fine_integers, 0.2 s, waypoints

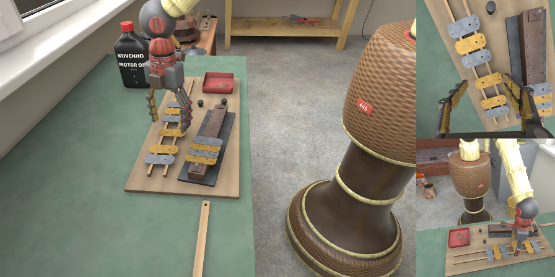R 787 -104 64, 3 1 -100, -79 62 -2, 89. Camera 824 507 504, -18 -74 -65, -97 26 -2
78650,-10375,6367,-13657,28013,-98,8932

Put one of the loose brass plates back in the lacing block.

78421,-10474,6378,-16014,26929,-32,8934
